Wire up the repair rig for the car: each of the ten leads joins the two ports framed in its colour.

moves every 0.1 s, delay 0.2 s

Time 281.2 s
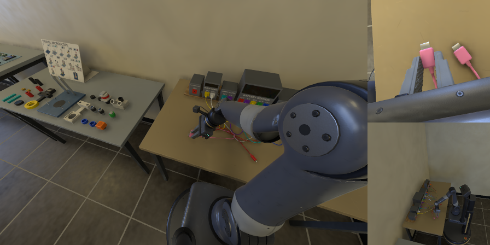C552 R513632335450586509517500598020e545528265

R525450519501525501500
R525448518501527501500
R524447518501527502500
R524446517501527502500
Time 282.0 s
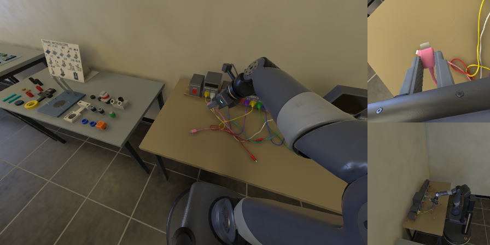C552 R533587350467583545580500560020e545526241

R516442510508518504500
R513441508509516504500
R511440506510515504500
R510438505510515503500
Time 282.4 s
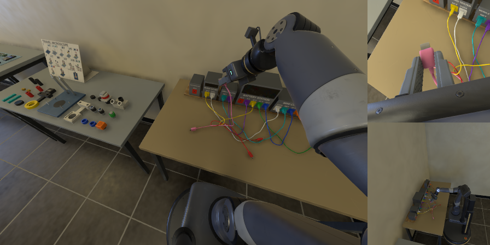C552 R540562354477576561593500536020e544527235

R509438504510515502500
R508438503511515502500
R508439503512514502500
R508438503514511501500
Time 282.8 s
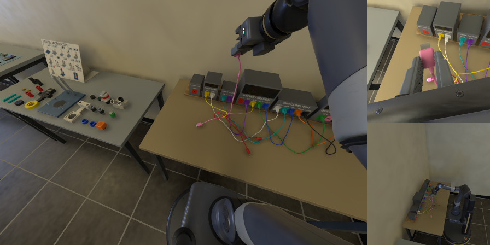C552 R544535355489565575599500514020e544527233

R507437503515508500500
R507437503517506500500
R507438503517504500500
R506444502515503500500
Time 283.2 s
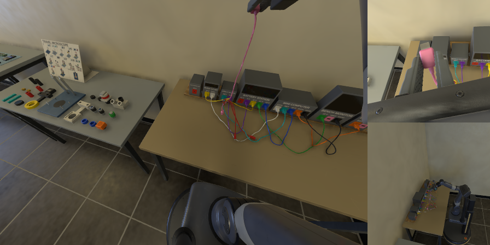C552 R547511356499550587600500501020e545527235

R506450502513503500500
R504462501510502500500
R503475500506501500500
R502487499
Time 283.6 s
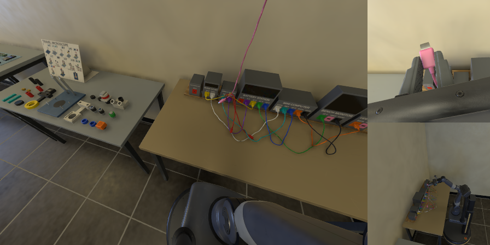C552 R549486357504529596600500496020e545526240

R502496499501500500500
hold
hold
hold
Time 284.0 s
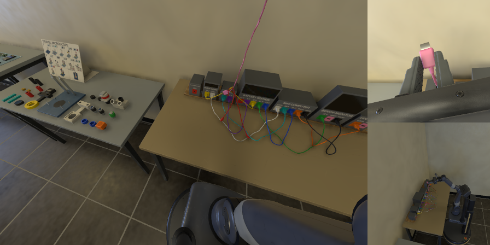C552 R550483357504527596600500496020e545526241

hold
hold
hold
hold
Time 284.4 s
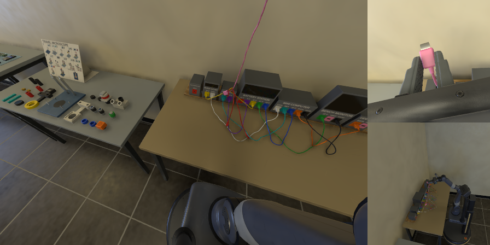C552 R549483357504527596600500496020e545526241

hold
R503506497499502500500
R507515493497504500500
R512527487495507500500
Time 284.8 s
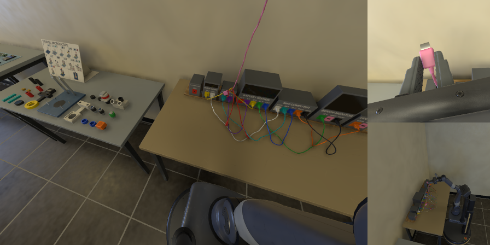C552 R550484357504527596600500495020e545526240

R516537482492511501500
R520546478489515502500
R523551476487517502500
R525554475487518503500
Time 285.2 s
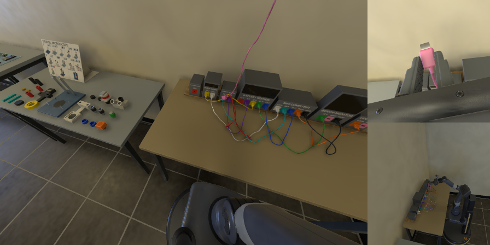C552 R556500350519538591598500479020e545528230

R526553475487518505500
R526553474487519506500
R527552474488519506500
R528551474489519506500
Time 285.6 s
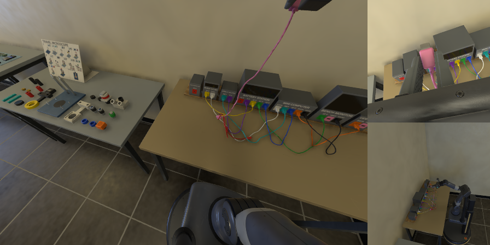C552 R567523339538556574589500454020e546530222

R528550474490519506500
R528549474492521506500
R530550473494522507500
R530549474495522507500
